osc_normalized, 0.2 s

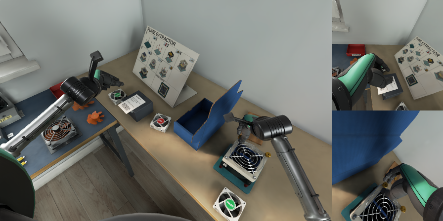R 481 -171 120, -1 1 -100, 99 -11 -1, 21, tips 16 27 124, 25 62 126, 6 63 125, -10 43 56, -22 42 50. L 524 334 247, 65 -41 -64, -54 -84 0, 8, tips 15 -31 124, 15 -63 125, 7 -44 74, -10 -40 66, -21 -39 60. Base. Head 15 48. Camera 82 20 651, 64 17 -75, 26 -97 0

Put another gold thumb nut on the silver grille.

[-0.001, 0.000, 0.049, 0.000, 0.000, 0.000, 0.59, -0.007, 0.022, -0.001, -0.006, 0.018, 0.000, 0.000, 0.000, 0.000, 0.001, -0.002, 0.012, 0.004, -0.019, 0.019, 0.000, 0.000, 0.000, 0.000, 0.000, 0.000, 0.84, 0.000, 0.000, 0.000, 0.000, 0.000, 0.000, 0.000, 0.000, 0.000, 0.000, 0.000, 0.000, 0.000, 0.000, 0.000, 0.000, 0.000, 0.000, 0.000, 0.000]
